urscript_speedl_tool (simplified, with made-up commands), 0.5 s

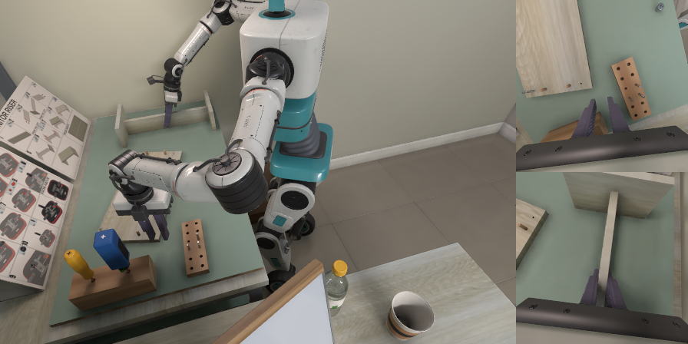R -442 735 1110, -33 94 -9, -27 0 96, 16. L -303 682 469, -1 100 0, 100 1 1, 28. Base. Camera 1534, -3 69 72, 100 4 0

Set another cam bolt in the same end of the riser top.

right: speedl(in_tool([0.000, 0.000, 0.000, 0.00, 0.00, 0.00]), a=5)
right: rq_move(255)
left: speedl(in_tool([-0.030, 0.142, 0.008, 0.00, 0.00, 0.25]), a=5)
left: rq_move(200)
set_base([0.000, 0.000, 0.000])
